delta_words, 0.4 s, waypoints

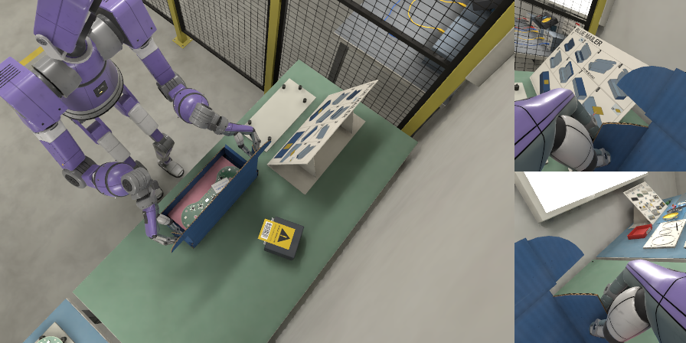R -232 1178 206, 77 58 -27, -33 0 -94, 0, tips 14 39 124, 21 52 124, 4 53 126, -13 55 122. L 11 1177 497, 41 58 -70, -86 0 -50, 0, tips 14 -39 124, 21 -51 125, 4 -54 125, -13 -55 123. Base. Camera 1349, 2 94 34, 100 -2 0

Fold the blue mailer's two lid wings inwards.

R right 7 down 2 away 12 tipnear 1 cw 18 tipright 2t502517493i500495498m500492496r501496498 L left 11 down 2 near 8 tipnear 2 ccw 18 tipright 1t503484494i499510496m500503499r501506498 B500500500
